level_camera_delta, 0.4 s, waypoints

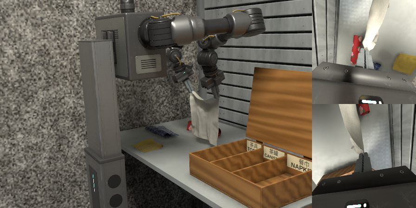R 278 344 1744, 24 91 33, 81 -37 45, 2. L 168 345 1942, 40 92 3, -81 37 -45, 2. Base. Camera 639, -1 21 98, 100 6 0

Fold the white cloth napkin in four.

R500500500500500500499 L500500500500500500498 B500500500
